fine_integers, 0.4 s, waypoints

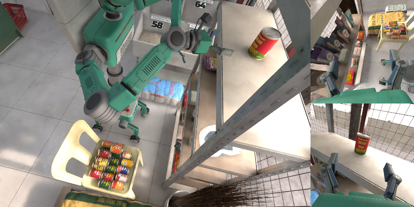R 606 -212 1459, 88 46 -10, 46 -89 0, 108. L 439 90 1018, 28 -73 -62, -94 -35 0, 116. Base. Camera 451 -815 1844, -6 54 -84, 96 26 9
60614,-21245,145892,-20644,-5072,-18640,10759,43915,9020,101798,20193,-13954,9768,11600,0,0,0

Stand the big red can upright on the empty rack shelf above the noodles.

60426,-21257,146051,-20679,-4959,-18591,10755,43847,8991,101837,20186,-13958,9788,11600,73,-29,0
